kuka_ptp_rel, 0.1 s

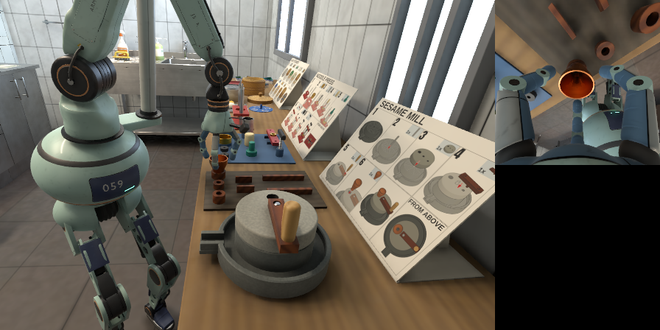R joints -39 16 132 -13 26 162, 251 225 73, 0 0 -100, -36 -93 0, 75, tips 0 -46 147, 39 23 146, -39 23 147. Torso joints 248. Base. Camera 807 -280 421, -59 68 -44, 74 67 5

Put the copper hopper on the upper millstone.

GRIP(75.1)
